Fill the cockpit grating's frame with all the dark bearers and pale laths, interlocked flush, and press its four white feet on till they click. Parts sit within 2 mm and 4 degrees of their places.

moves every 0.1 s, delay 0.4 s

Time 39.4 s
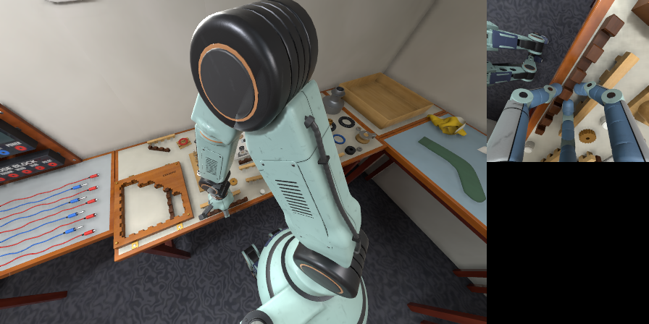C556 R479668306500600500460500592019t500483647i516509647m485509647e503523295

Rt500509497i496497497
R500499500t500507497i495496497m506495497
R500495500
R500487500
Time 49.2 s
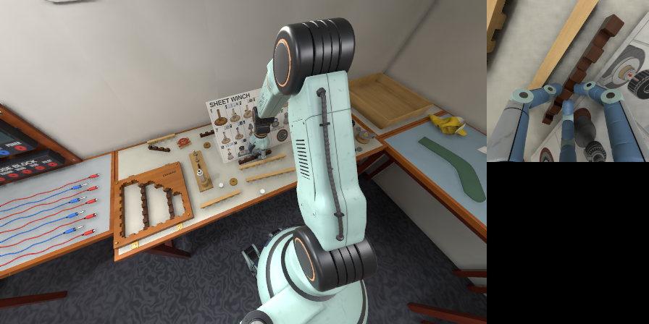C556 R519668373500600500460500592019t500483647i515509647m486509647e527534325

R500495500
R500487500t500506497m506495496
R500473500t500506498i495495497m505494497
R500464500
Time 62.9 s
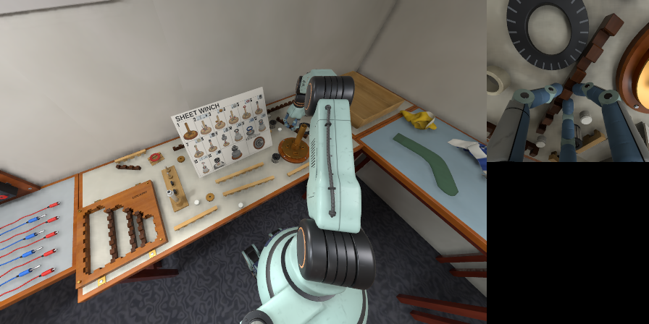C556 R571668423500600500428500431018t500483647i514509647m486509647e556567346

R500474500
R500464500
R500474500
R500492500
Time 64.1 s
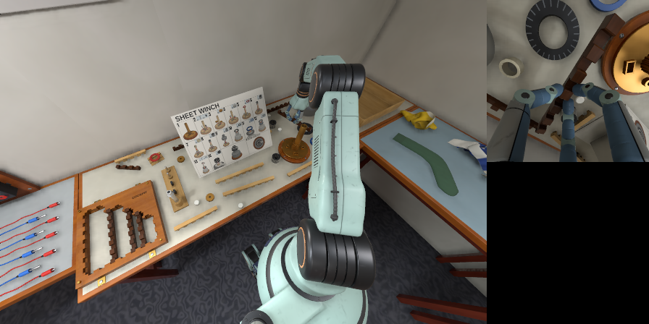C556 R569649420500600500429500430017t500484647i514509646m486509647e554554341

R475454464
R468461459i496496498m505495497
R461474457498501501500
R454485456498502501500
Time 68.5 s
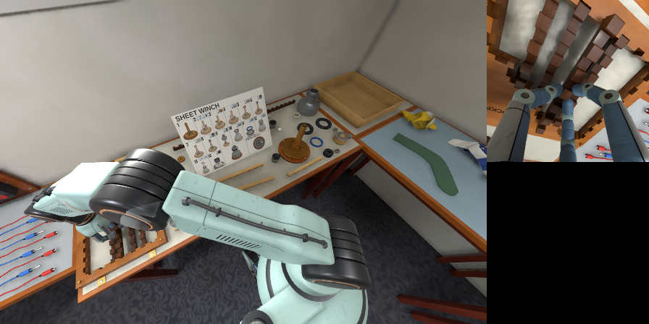C556 R380660284492600498413492452017t500483647i514508646m486508647e461559277

R500503499
R500502501
R501502501
R500502501
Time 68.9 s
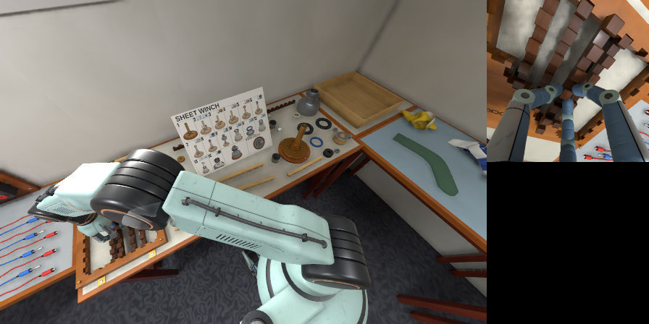C556 R379662284492600498413492451017t500483647i514508646m486508647e461560277

R499502501
R499503500
R500504499
hold
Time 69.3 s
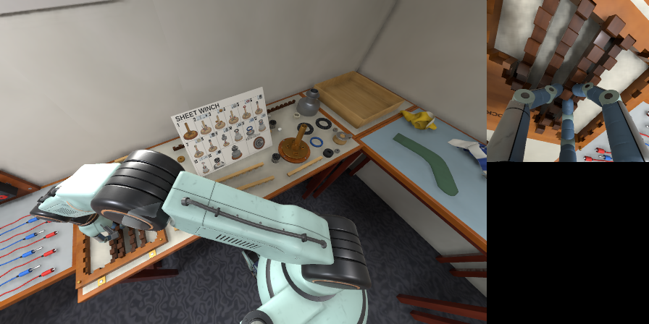C556 R379663284492600498413492451017t500483647i514508646m486508647e461561277

hold
hold
R500502500
R500504500t500504498i498496498m503497498
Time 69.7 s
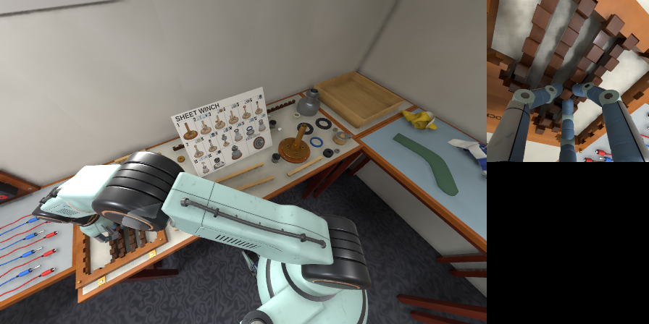C556 R379664284492600498413492451017t500483647i514508646m486508647e460562277

R500504500t500501499i499499499m501499499
Rt500499500i501501500m499501500
Rt500497500i503502500m497502500
hold
hold
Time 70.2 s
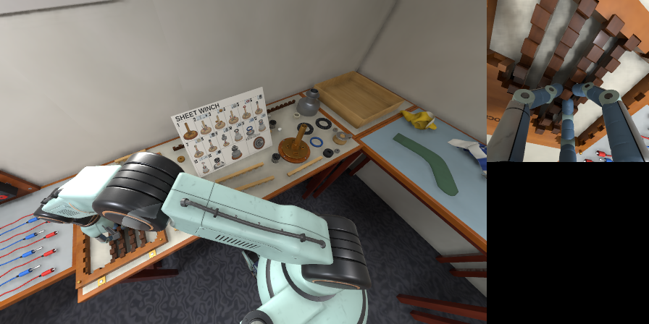C556 R379665284492600498413492451017t500483647i514508646m486508647e460562277

R500499500t500498500i502501500m498501500
R500493500t500499500
R501486501i502501500
R509478506500502500500
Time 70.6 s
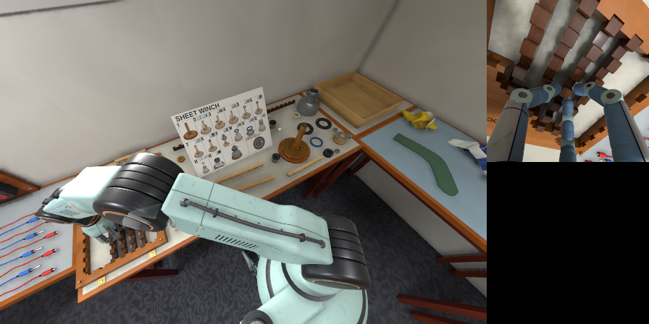C556 R379666284492600498413492451023t500480647i516510646m483510646e460562277

R518472513500505499500t500499500m499501500
R529466521500509499500
R537462527500511500500i501500500m498501500
R543461530500512500500
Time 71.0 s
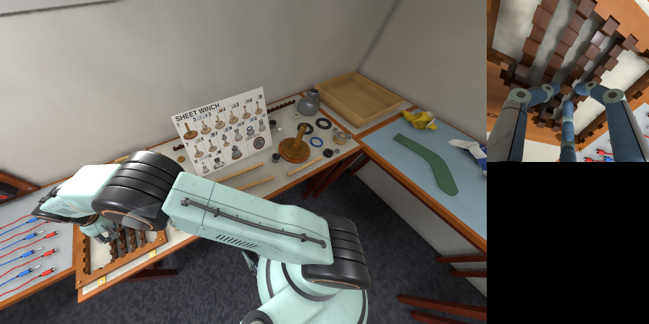C556 R380661285492600498413492451026t500479647i518511646m482510647e462558278

R544464531499513499500t500499500i501501500
R545467531499513499500
R547470532500513499500
R549475532500513499500
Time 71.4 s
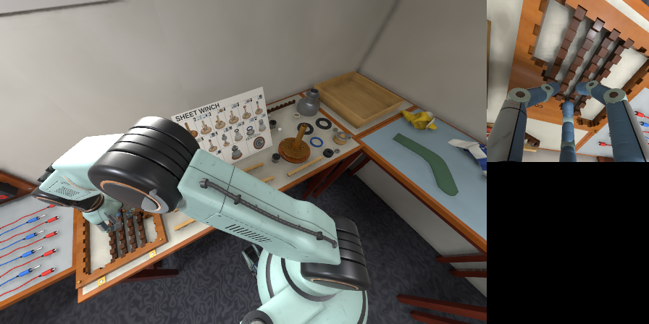C556 R393646294491600499407492464028t500478647i519511646m481511647e475540282

R552479533500513499500
R553486532500513499500
R555491532500513499500
R555495531499512499500
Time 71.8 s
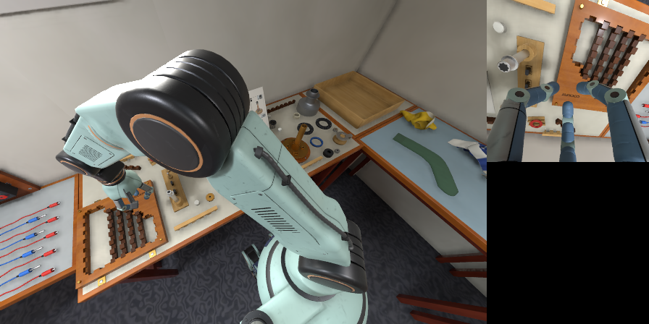C556 R414633308491600500402491483030t500477647i520512646m480512647e493525286

R557496531500512499500
R557497531500513499500
R556497530500513499500
R556498531500512500500
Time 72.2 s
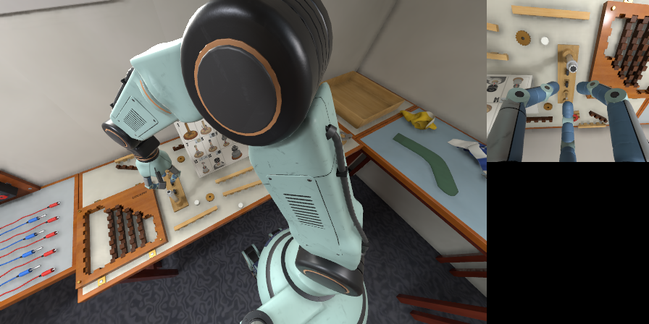C556 R437627321491600501400491502030t500477647i520512646m480511647e509517287

R555498530500512500500
R548498526500511499500
R535499520501508499500
R519500511501504499500
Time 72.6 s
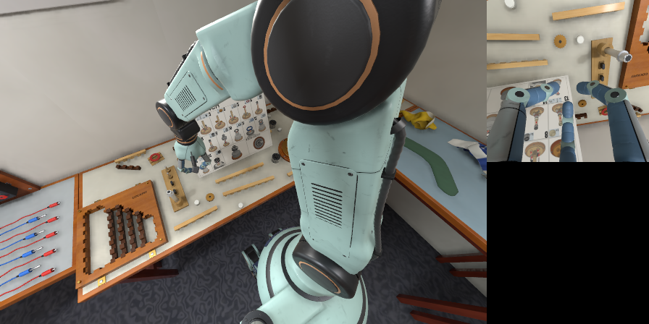C556 R462626334491600502403491520030t500477647i520512646m480511647e521512287

hold
hold
hold
hold
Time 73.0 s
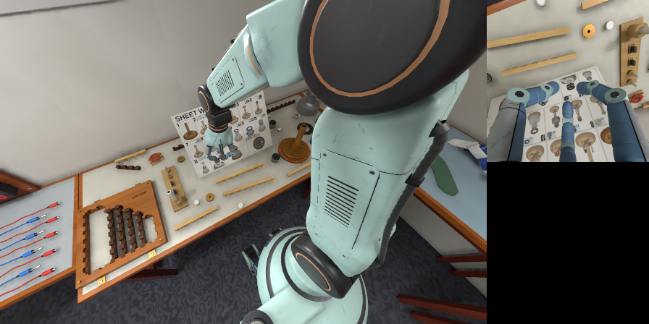C556 R481625343491600503406491534030t500477647i520512646m480511647e527510286

hold
B500499500
B502495500
B504490500
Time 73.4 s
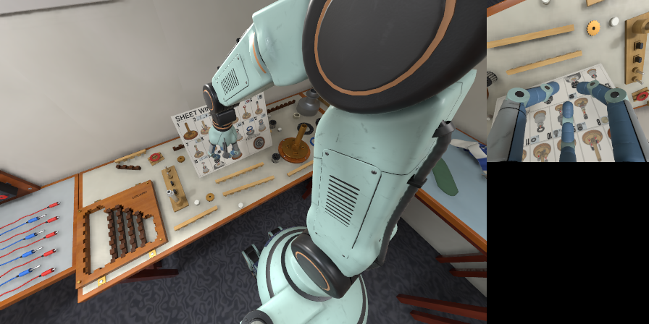C556 R481625344492600503406491534030t500477647i520512646m480511647e527510286

R501500502 B506484500
B508479500
B509475500
B510471500
B511468501
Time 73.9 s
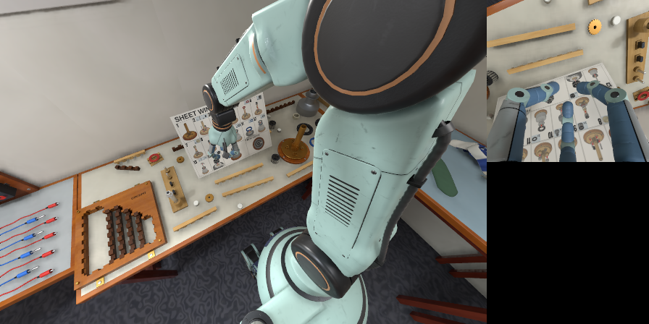C556 R481625344492600504406491534030t500477647i520512646m480511647e528510287

B513465501
B513465500
B513464500
B513464500
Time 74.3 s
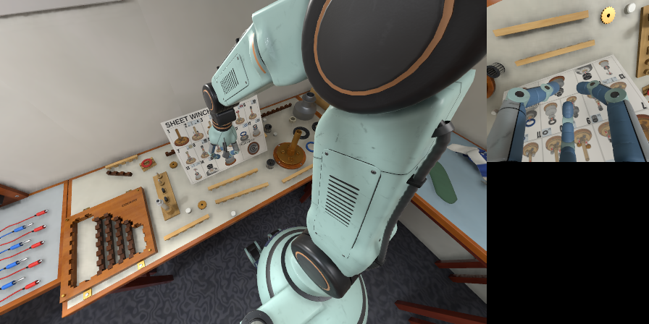C556 R481625344492600504406491534030t500477647i520512646m480511647e529510288

B513465500
B512467500
B511470500
B510473500
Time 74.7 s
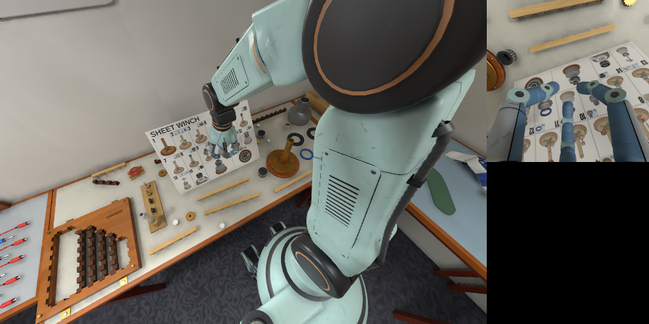C556 R481625344492600503406491534030t500477647i520512646m480511647e528510288

B508478500
B506483501
B505488500
B503493500
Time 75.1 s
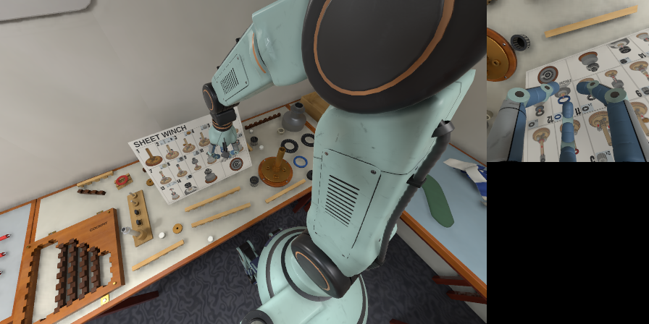C556 R481625344492600503406491534030t500477647i520512646m480511647e528510287

hold
hold
hold
hold
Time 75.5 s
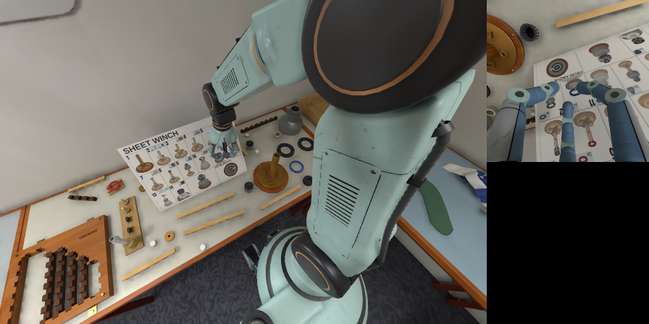C556 R481625344492600503406491534030t500477647i520512646m480511647e527510286

hold
R513501509500503500500
R527501519500507500500
R539502530500510500500
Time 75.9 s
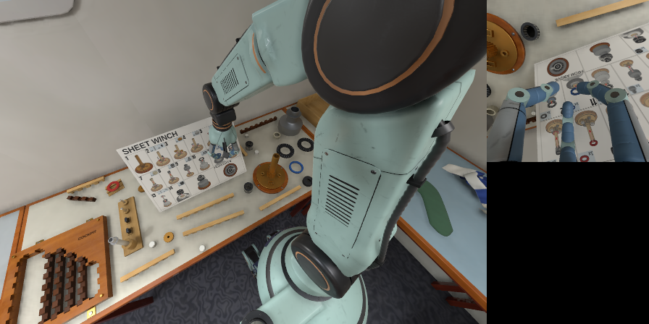C556 R481625344492600503406491534030t500477647i520512646m480511647e527510286

R544504536500511500500
R545507542500511500500
R543510545500512500500
R537513549500513500500
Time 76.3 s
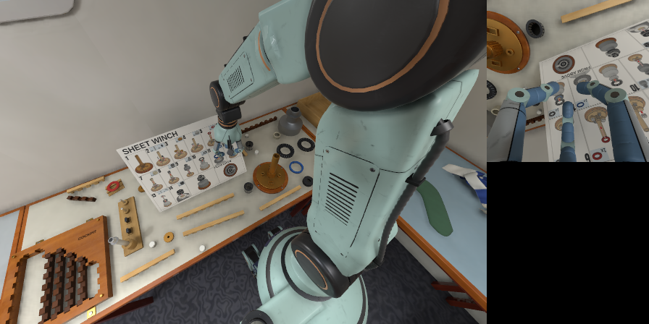C556 R489625349492600504409491541030t500477647i520512646m480511647e529511288

R530517552500513499500
R521521555500513499500
R514524556501513499500
R509526557501514499500
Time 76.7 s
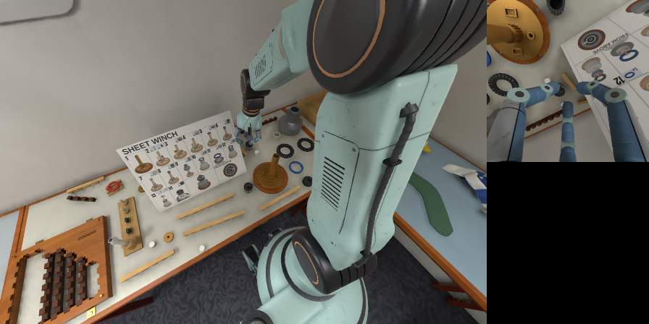C556 R508629367492600504418491556030t500477647i520512646m480511647e531515300

R505527556501514499500
R503528556500514499500
R502529557500514499500
R502530556500513499500
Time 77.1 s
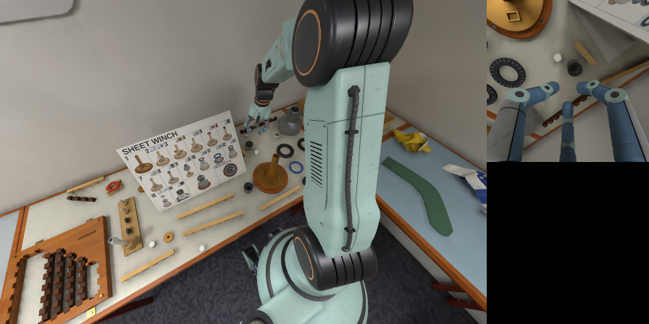C556 R517638391494600505430492571030t500477647i520512646m480511647e531529320

R501530551499512499500
R500527535500509500500
R499521516503504501500
R499511505
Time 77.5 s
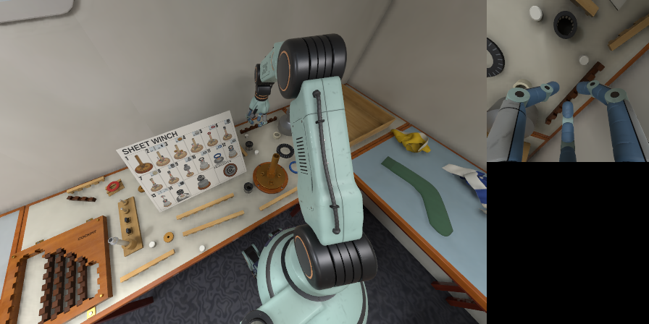C556 R519649415496600505446494584030t500477647i520512646m480511647e531551338

hold
hold
hold
hold
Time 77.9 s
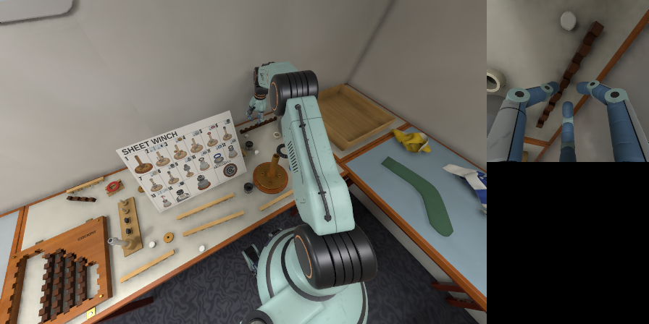C556 R520660428497600505455494589030t500477647i520512646m480512647e531564345

R501509500500498500500
R502517500500497500500
R501519500500498500500
R500515499t500506500i496497500m504498500
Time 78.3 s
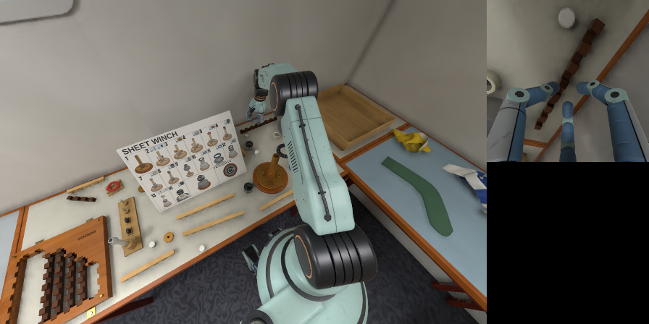C556 R520660428497600506455493589030t500477647i520512646m480512647e531564345

R500508499
R500502500t500506500m504498500
Rt500506500i496497500m504497500
Rt500506500i496498500m504497500
